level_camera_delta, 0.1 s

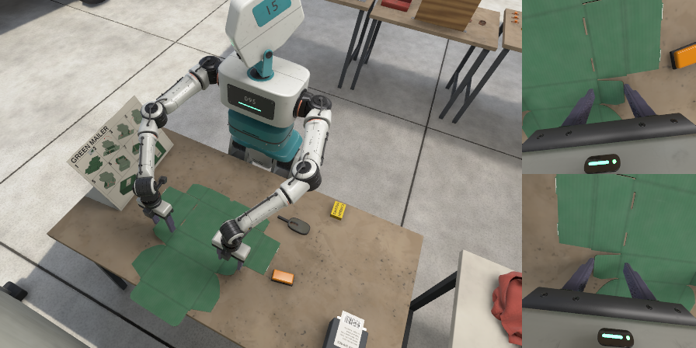R -341 1169 609, 6 100 -3, 88 -6 -48, 71. L -66 1168 460, -5 100 2, 88 6 -47, 71. Base. Camera 1220, 3 80 60, 100 -4 0

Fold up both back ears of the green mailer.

R520478488498500497496 L480478511501501503496 B500500500
